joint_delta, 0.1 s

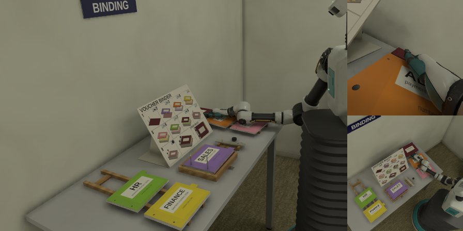R joints 18 20 77 -6 -22 39, 624 -409 -13, 57 0 -82, 76 -37 53, 0, tips 54 100 77, 22 56 86, 5 52 82, -12 51 81, -30 55 79. Torso joints 282. Base. Camera 429 1239 696, 23 -91 -36, -97 -21 -9

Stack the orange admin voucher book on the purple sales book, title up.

R501501503502497497500t500500500i500499498m500499499r500500500l500501501 B500500500
